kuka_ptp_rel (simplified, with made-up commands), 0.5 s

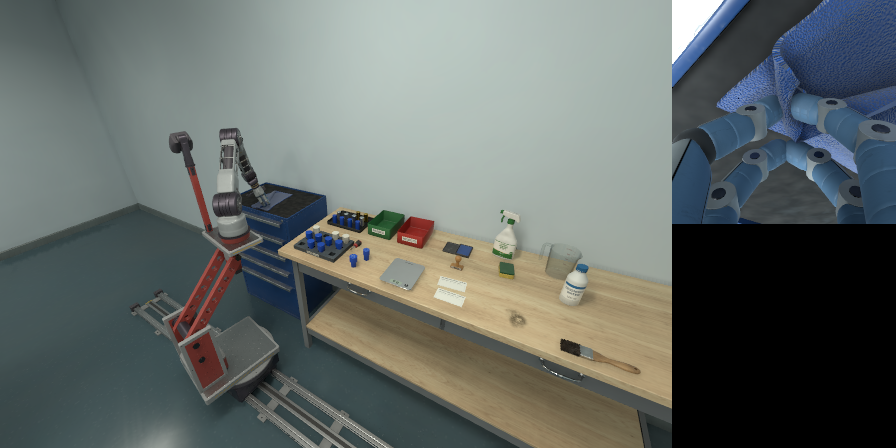R joints -49 43 107 -39 32 22, 601 366 96, 30 -16 -94, 49 87 0, 2, tips 17 -6 147, 18 11 146, -18 6 147, -18 -3 148. Torso joints 572. Base. Camera -400 -1455 984, 60 64 -48, 71 -70 -5

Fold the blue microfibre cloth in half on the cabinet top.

PTP_REL {A1 0.78, A2 -1.64, A3 0.88, A4 0.58, A5 0.34, A6 -1.48}
GRIP(0.0)
